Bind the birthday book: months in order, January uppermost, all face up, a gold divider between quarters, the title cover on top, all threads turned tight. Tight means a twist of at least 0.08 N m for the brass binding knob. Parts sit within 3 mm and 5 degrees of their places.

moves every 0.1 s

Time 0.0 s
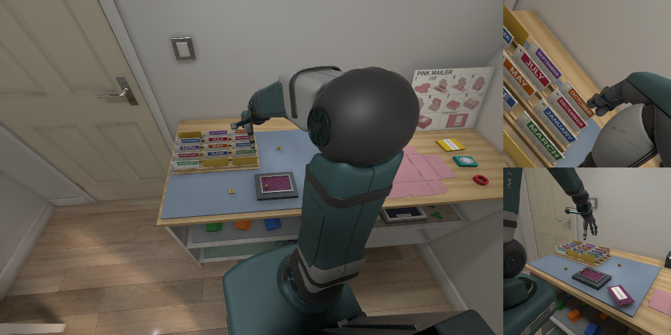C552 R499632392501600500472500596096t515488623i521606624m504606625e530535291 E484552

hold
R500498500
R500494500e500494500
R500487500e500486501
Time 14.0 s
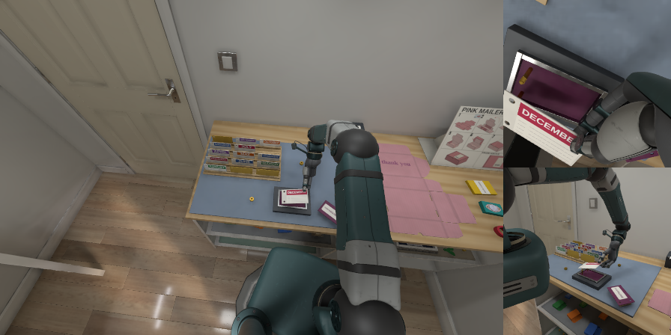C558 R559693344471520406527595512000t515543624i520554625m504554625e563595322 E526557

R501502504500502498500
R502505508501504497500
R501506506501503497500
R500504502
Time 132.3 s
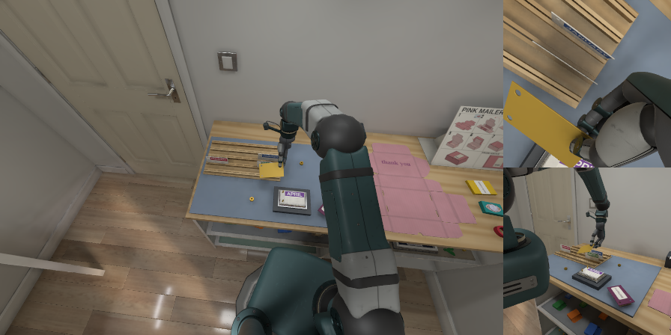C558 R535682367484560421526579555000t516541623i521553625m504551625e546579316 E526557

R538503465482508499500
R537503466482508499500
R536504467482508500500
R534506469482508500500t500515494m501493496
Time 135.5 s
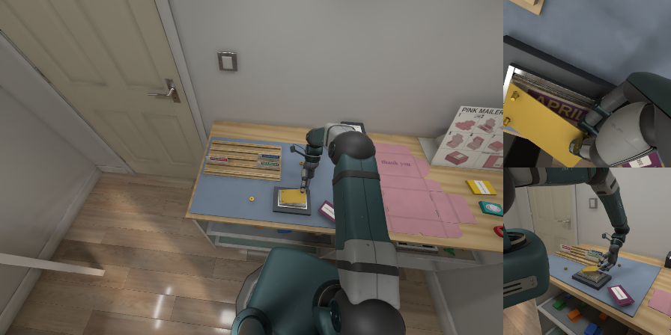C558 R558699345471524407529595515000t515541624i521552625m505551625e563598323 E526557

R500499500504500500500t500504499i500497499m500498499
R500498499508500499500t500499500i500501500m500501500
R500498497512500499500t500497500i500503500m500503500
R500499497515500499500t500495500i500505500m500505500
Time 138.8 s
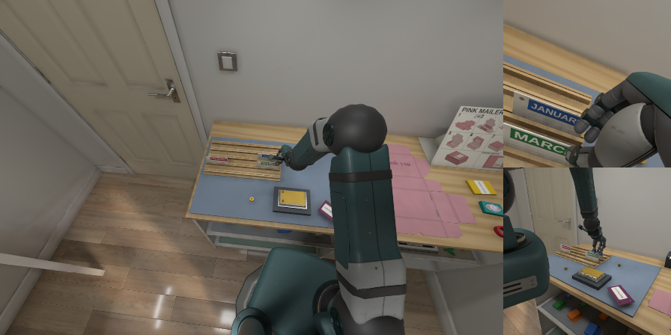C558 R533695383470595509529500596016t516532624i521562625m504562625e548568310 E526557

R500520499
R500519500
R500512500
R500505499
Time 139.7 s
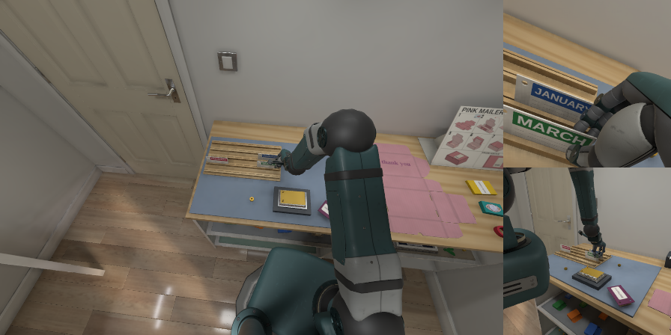C558 R533703383470595509529500596011t516534624i521560625m504559625e547573314 E526557

Rt500503501i500496500m500495500
Ri500496500m500495500
Rt499503500i500496500m500495500
Rt499505500i500496500m500500499
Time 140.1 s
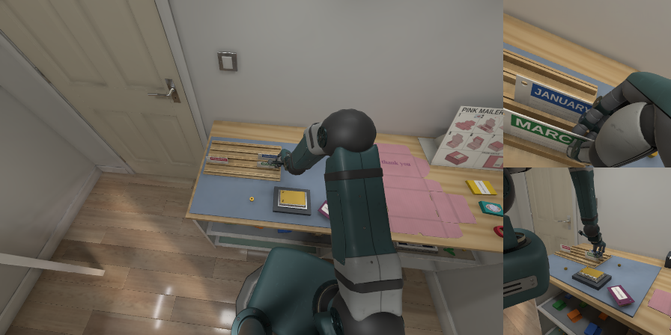C558 R533702383470595509529500596004t516536625i521556625m504555626e547573313 E526557

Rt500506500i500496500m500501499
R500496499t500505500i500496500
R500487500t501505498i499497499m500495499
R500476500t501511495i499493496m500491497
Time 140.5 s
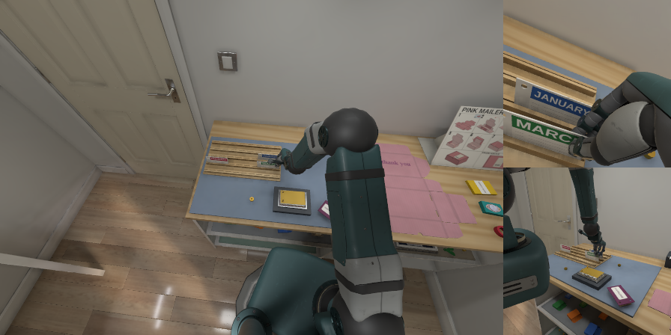C558 R533700383470595509529500596000t515540625i521553626m504556626e547571312 E526557

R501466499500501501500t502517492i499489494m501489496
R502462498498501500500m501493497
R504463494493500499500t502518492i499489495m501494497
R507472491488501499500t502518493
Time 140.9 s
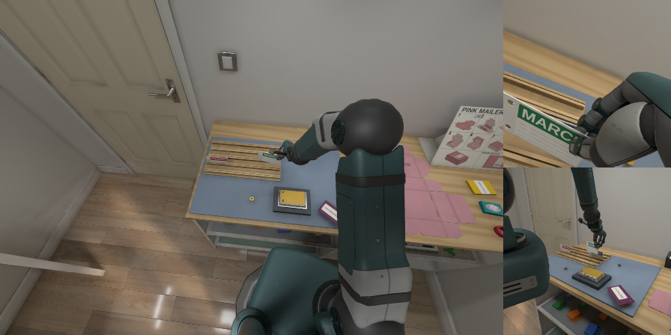C558 R534684382470595505530504595000t515541624i521552624m505552625e549559304 E526557

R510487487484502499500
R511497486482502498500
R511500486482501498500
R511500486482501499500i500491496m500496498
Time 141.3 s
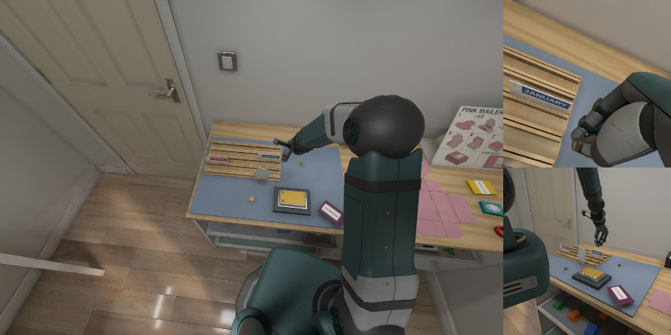C558 R538681375472594482532527591000t514544623i521551624m505550624e551556301 E526557

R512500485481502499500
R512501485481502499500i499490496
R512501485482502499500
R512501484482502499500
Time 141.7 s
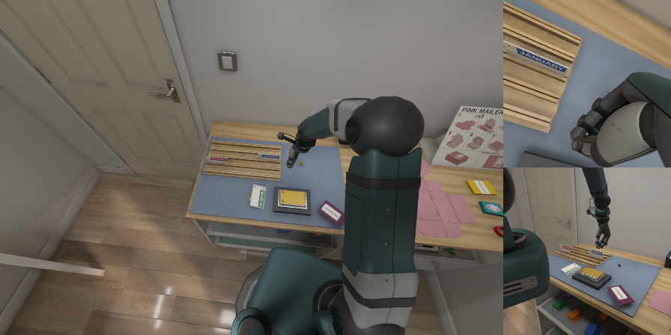C558 R543681367472586458536550579000t515545623i521552624m505550624e553558303 E526557

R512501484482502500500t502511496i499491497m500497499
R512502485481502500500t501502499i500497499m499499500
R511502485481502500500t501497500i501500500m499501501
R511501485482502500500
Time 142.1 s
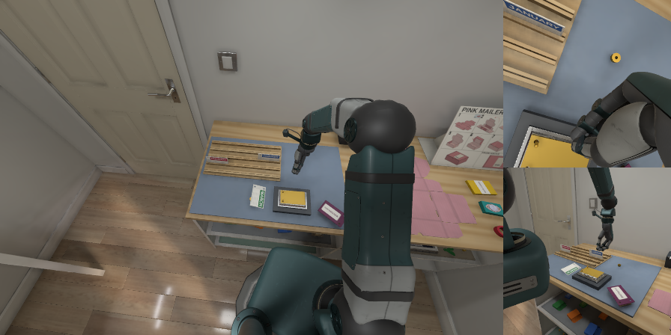C558 R548681359471571436538570561000t514543623i521552625m504550624e555564308 E526557

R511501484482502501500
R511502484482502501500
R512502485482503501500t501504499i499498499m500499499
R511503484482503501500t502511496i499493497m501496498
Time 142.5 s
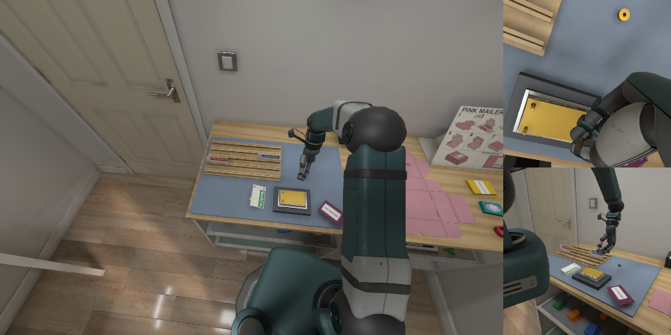C558 R554681352468551421539584538000t515541623i522552625m504551625e559572313 E526557

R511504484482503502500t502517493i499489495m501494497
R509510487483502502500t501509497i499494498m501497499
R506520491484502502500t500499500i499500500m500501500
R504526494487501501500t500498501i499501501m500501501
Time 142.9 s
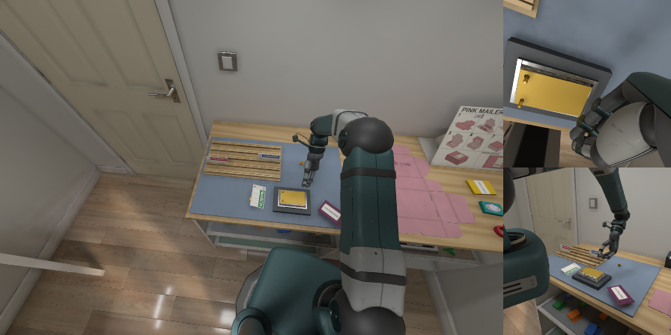C558 R557685346464529411539591514000t514543622i522552625m505550624e562585319 E526557

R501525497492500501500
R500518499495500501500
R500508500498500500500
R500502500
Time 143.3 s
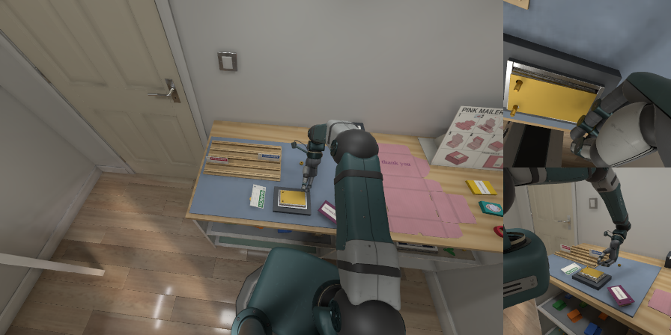C558 R558693345463520409538593505000t514542623i522553625m504550625e563596322 E526557

hold
Rt501501500i500499499
R498499501502499500500t501502500i499498499
R494499502504497501500
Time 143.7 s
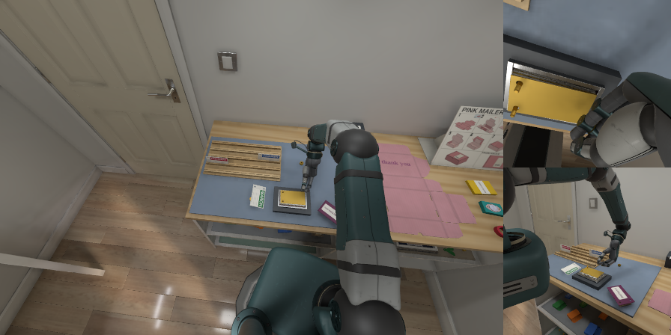C558 R557693345464521409538592507000t515542623i521552625m504550625e563595322 E526557

R489498504507494502500t501501500
R484498506511492502500t501499500i500501500m500502500
R481497507514491502500t500496501i500503500m500505500
R480497507514490503500t500496501i500503500m500506500
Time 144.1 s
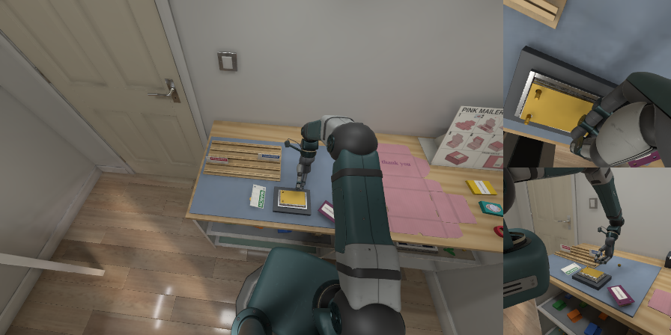C558 R551692347473534410533591525000t515541624i521554625m504552625e557587320 E526557

R480498507514489503500t500496501i500503500
R480498507514489503500
R480497506514489503500t500497500i500502500m500502500
R480498506514489503500
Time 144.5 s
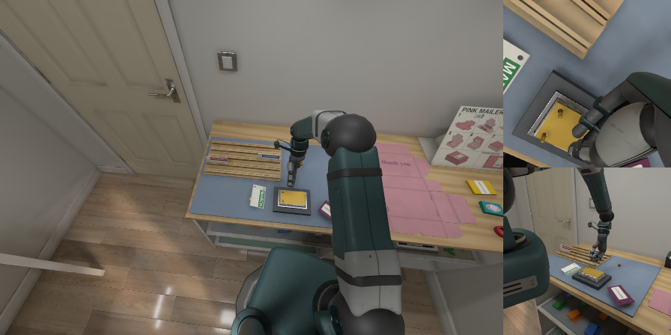C558 R542692351486552416522585548005t515537625i521556625m504557625e551578316 E526557

R481500506514489503500i500502500m500502500
R482502507514490503500
R482504506513490503500t500499500i500502500
R483506505512490503500m500501500
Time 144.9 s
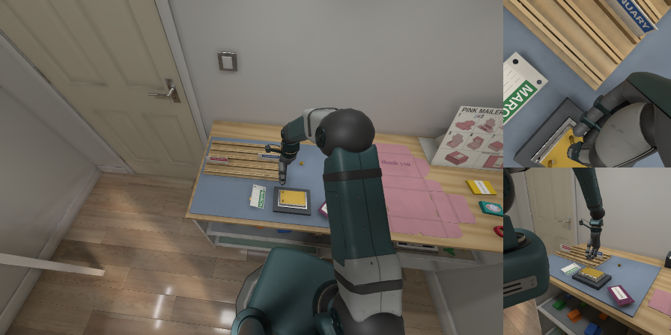C558 R534693354496568426509574567008t515535624i521558625m504559625e545572312 E526557

R484507505512491502500t500498500m500501500
R484508505512491502500
R484509505512491502500i500501500m500501500
R483510505512491502500m500501500
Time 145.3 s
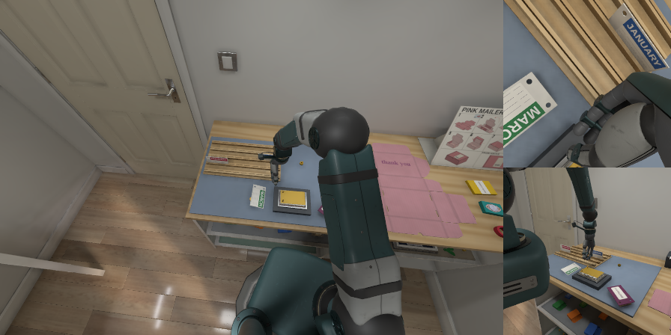C558 R527697357503580440496560580011t514534624i521559625m504559625e541570310 E526557

R483510504512491502500t501499500i500502500m500502500
R483510504512491502500
R484510504512491502500t501498500
R484510504512492502500t500499500m500501500
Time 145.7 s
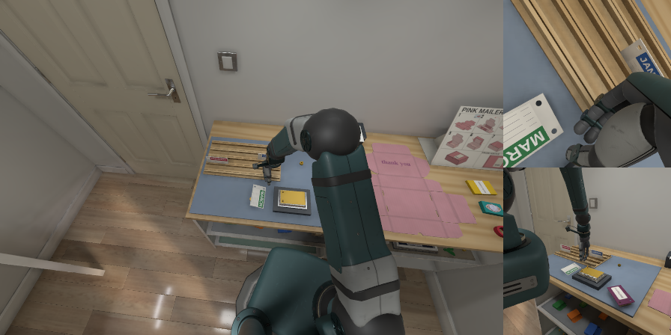C558 R520702359508589456482545588014t515533624i521561625m504561625e537570310 E526557

R485509504511493502500t500499500i500501500
R488508503509494501500
R492505502506496501500
hold
